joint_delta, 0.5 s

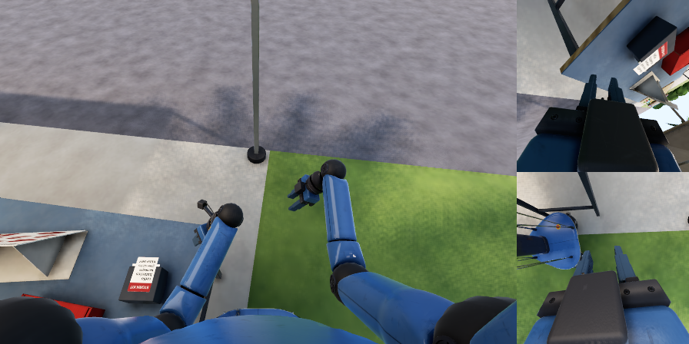R joints 2 15 84 28 -99 -88, 527 -130 952, 0 46 -89, 100 0 0, 42. L joints -23 -2 96 -32 -108 -132, 394 208 917, -3 56 -83, -52 70 49, 25. Torso joints 814. Base. Head 0 54. Camera 104 0 1731, 59 0 -81, 0 -100 0

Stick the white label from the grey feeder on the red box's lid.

L513464469381523328500 B500500500 E501500
